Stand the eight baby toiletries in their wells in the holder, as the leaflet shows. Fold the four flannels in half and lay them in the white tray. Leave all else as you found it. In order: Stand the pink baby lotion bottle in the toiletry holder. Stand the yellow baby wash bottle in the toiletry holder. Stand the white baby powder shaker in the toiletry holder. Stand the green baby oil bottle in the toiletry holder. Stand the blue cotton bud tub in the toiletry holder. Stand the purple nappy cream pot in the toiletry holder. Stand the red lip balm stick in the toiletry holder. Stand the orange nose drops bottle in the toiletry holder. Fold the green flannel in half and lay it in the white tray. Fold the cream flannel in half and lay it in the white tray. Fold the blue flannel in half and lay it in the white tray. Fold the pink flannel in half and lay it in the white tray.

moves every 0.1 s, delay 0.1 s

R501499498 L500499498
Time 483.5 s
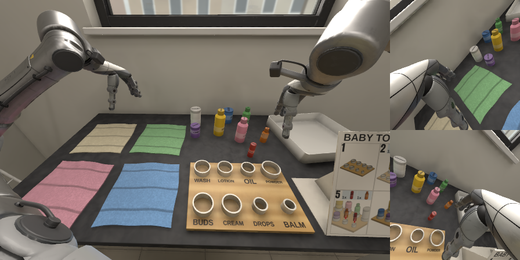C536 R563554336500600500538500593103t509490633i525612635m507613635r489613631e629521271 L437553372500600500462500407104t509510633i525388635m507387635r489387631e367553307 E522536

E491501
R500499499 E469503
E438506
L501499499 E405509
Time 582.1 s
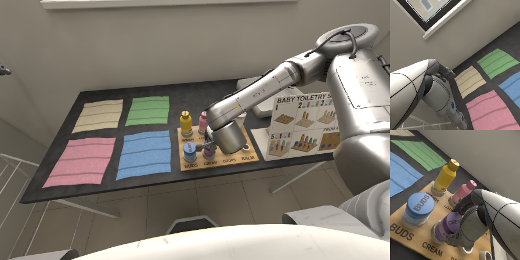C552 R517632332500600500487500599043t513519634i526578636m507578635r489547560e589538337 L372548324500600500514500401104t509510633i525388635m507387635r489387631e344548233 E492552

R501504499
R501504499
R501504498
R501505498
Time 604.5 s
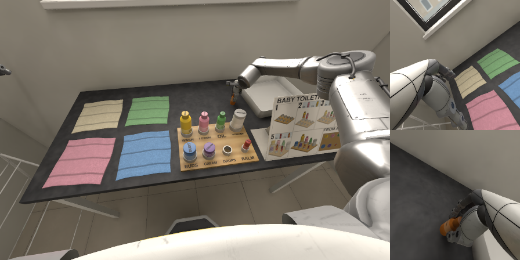C552 R561641425500600500512500599027t514526634i526569636m507570635r489543571e598550333 L372548324500600500514500401104t509510633i525388635m507387635r489387631e344548232 E492552

Rt501510498
Rt500510498i499495499m500494498r500500497
Rt500511498i499493499r500500497
Rt500511498r500500497
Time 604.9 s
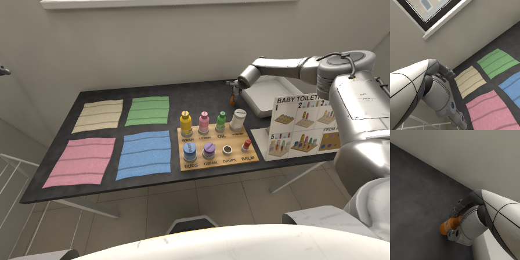C552 R561642425500600500512500599025t515528634i525569635m507570635r489543567e598550333 L372548324500600500514500401104t509510633i525388635m507387635r489387631e344548232 E492552

Rt500511498m499494498r500500497
Rt500511497i499495498r500501497
Rt500512497r500501497
Rt500512497r500501497
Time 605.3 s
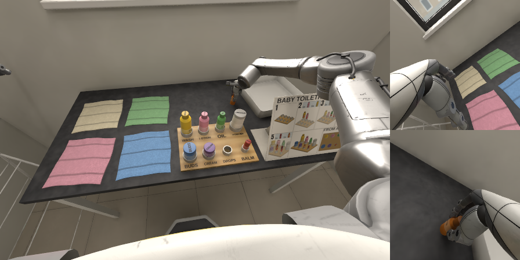C552 R561641425500600500512500599025t515528634i525569635m506569635r489544564e598550334 L372548324500600500514500401104t509510633i525388635m507387635r489387631e344548232 E492552

Rt500512497i499494498r500501498
Rt500512497
R500493499t500512497r500502499
R500486499t500512497
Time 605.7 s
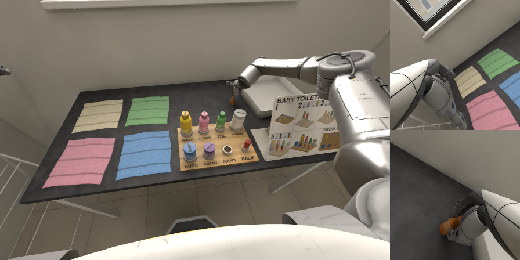C552 R561641425500600500512500599024t515528634i525569635m506569635r489546561e598549333 L372548324500600500514500401104t509510633i525388635m507387635r489387631e344548232 E492552

R501477498t500512497
R501470498t500512497
R500463498t500513497m500494498
R499462496t499513496
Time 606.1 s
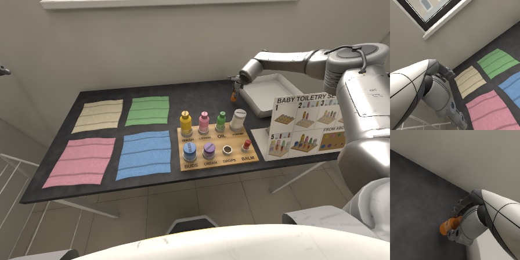C552 R561629425500600501512499599024t515528634i525569635m506569635r489547560e601542332 L372548324500600500514500401104t509510633i525388635m507387635r489387631e344548232 E492552

R496463490t499514496i499493498m500493497
R491468483500499501500t500516496i499492498m500492497
R486473476500497501500t499516496e507478494
R483477472499496500500t499516496
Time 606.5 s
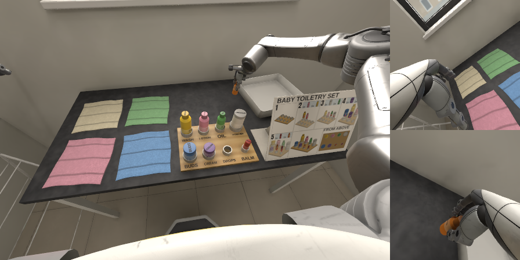C552 R558616420500600501511499599024t515529634i525569635m507569635r489547560e605532329 L372548324500600500514500401104t509510633i525388635m507387635r489387631e344548232 E492552

R482478470499496500500t499516496
R481478469499496500500t499516496
R481478468499496500500t499516496
R482480468499496500500t499516496
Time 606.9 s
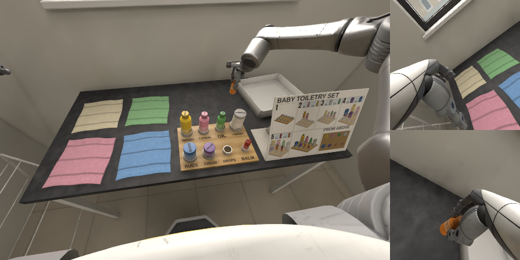C552 R549605406500600501504499600024t515529634i525569635m507569635r489547560e609523325 L372548324500600500514500401104t509510633i525388635m507387635r489387631e344548232 E492552

R485484466499496500500t499516496
R488488463499496500500t499516496
R491494461499496500500t499516496
R494498459499497500500t498516496
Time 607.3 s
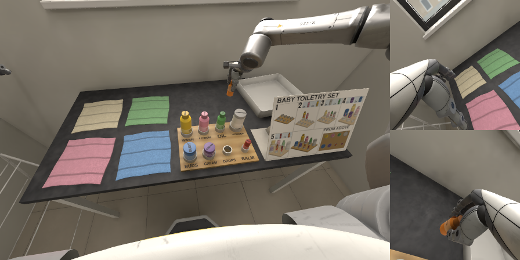C552 R544600393500600501499499600024t515529634i525569635m507569635r489547560e613518321 L372548324500600500514500401104t509510633i525388635m507387635r489387631e344548233 E492552

R496500458499497500500t498516496
R496500458499497500500t498516496e508493491
R496500458499497500500t498516496
R495500457499497500500t498516496
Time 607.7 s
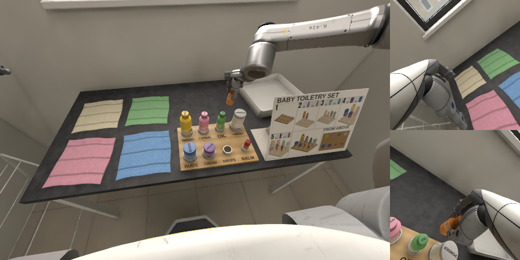C552 R541600373500600501494499600024t515529634i525569635m507569635r489547560e617515316 L372548324500600500514500401104t509510633i525388635m507387635r489387631e344547233 E492552

R495500457499497500500t498516496
R496500458499497500500t498516496
R496500458499497500500t498516496
R496502458499497500500t498516496
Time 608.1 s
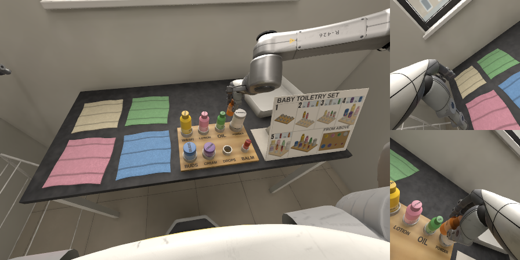C552 R539600357500600501490499600024t515529634i525569635m507569635r489547560e620514313 L372548324500600500514500401104t509510633i525388635m507387635r489387631e344547233 E492552

R497509462499497500500t498516496e499501502
R499517467t498516496e497505506
R501525472499499500500t497516496
R503531476t497516496
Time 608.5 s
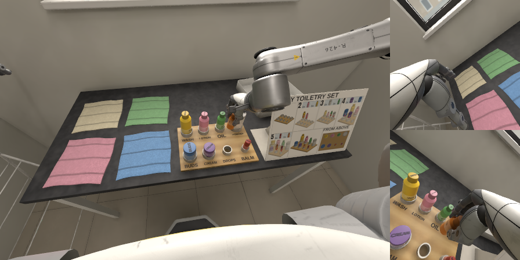C552 R538606342500600501487499599024t515529634i525569635m507569635r489547560e620518315 L372548325500600500514500401104t509510633i525388635m507387635r489387631e344548233 E492552

R503535481t497516496
R502536486t497516496
R502532492t497516496
R501527496t497516496
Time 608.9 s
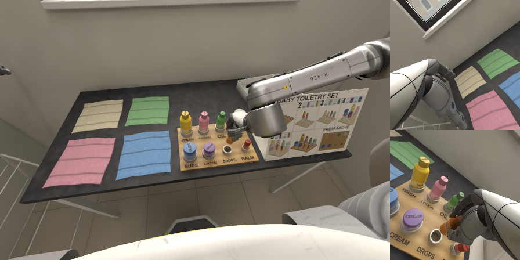C552 R539621335500600500487500599024t515529634i525569635m507569635r489547560e618529320 L372548325500600500514500401104t509510633i525388635m507387635r489387631e344548233 E492552

R501519498t497516496
R501512499t497516496
R501505499500500500500t497516496
Rt497516496
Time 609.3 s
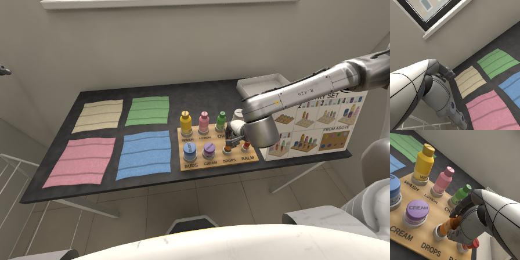C552 R539629335500600500487500599024t515529634i525569635m507569635r489547560e617534321 L372548324500600500514500401104t509510633i525388635m507387635r489387631e344548233 E492552

Rt496516496
Rt496516496
Rt496516496
R500501499t496516496
R500502499t496516496
R501503499t496516496e498500502
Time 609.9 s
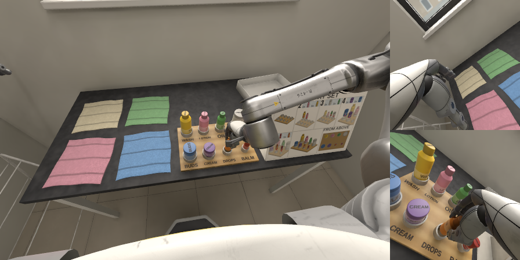C552 R539629335500600500487500599024t515528634i525569635m507569635r489547560e616534322 L372548324500600500514500401104t509510633i525388635m507387635r489387631e344548233 E492552

R501504499t496516496
R501505499t496516495
R501505499t496516495
R501505499t496516496
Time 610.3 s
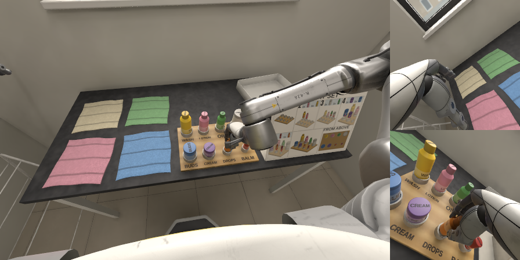C552 R539631335500600500487500599024t515529634i525569635m507569635r489547560e616536323 L372548324500600500514500401104t509510633i525388635m507387635r489387631e344548233 E492552

R501505499t495515496
R501504499t495515496
R501504499t495516496i500493498
R501505499t495516496
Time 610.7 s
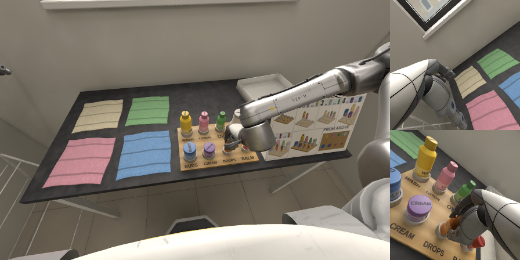C552 R539634335500600500487500599024t515528634i526569635m507569635r489547560e616537323 L372548324500600500514500401104t509510633i525388635m507387635r489387631e344548233 E492552

R501505499t495516496i499493498
R501504499t495516496
R500504499t495516496
R500505499t495516495
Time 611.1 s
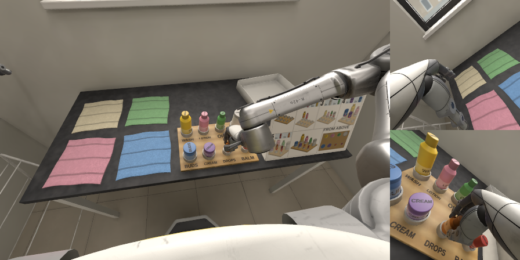C552 R539636335500600500487500599024t515529634i526569635m507569635r489547560e615539323 L372548324500600500514500401104t509510633i525388635m507387635r489387631e344548233 E492552

R501505499t495516495
R501505499t495515495
R501504499t495515496
R501504499t495515496
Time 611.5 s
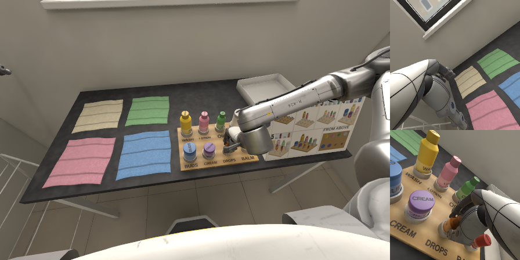C552 R539638335500600500487500599024t515529634i526569635m507569635r489547560e615541324 L372548324500600500514500401104t509510633i525388635m507387635r489387631e344548233 E492552

R501499499t495515496
Rt495515496
Rt495515496
Rt494515496
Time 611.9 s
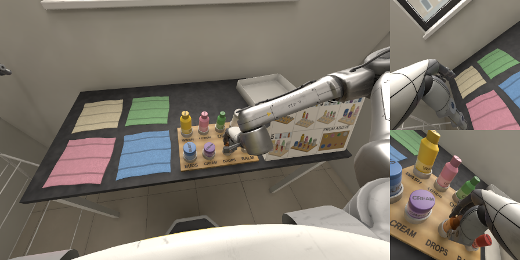C552 R539638335500600500487500599024t515529634i526569635m507569635r489547560e615541324 L372548325500600500514500401104t509510633i525388635m507387635r489387631e344548233 E492552

Rt494515496
Rt494515496
Rt496512497i499495498m500495498
Rt498504499i500498499m500498499
Rt500499500i500501500m500501500
hold
Rt500499500i500501500m500501500
Ri500501500m500501500
Rt500497500i500503500m500503500
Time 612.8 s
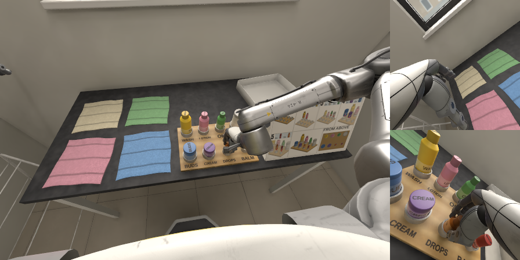C552 R539638335500600500487500599028t515526634i526571635m507571635r489547560e615541324 L372548324500600500514500401104t509510633i525388635m507387635r489387631e344548233 E492552

Rt499494500i500508500m500509500r500499503
Rt498491500i500511500m500511500r500499506
Rt498490500i499511500m500511500r500499506
Rt499494500r500499506
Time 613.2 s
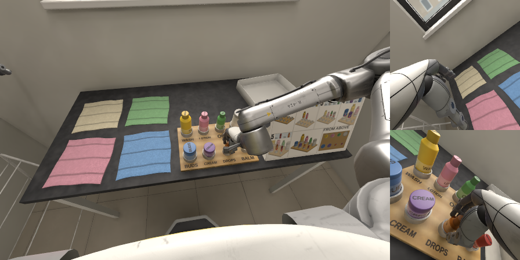C552 R539638335500600500487500599048t513518634i526582635m507582635r489545566e615541324 L372548324500600500514500401104t509510633i525388635m507387635r489387631e344548233 E492552

Rt500498500r500498505
hold
Ri500501500r500499502
hold
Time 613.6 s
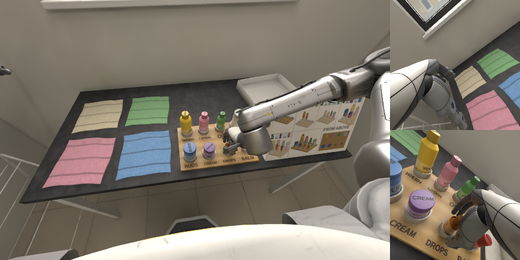C552 R539638335500600500487500599053t513516634i525585635m507585635r489543571e615541324 L372548324500600500514500401104t509510633i525388635m507387635r489387631e344548233 E492552

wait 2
R501493499
R501486499
R501478500
R501471500
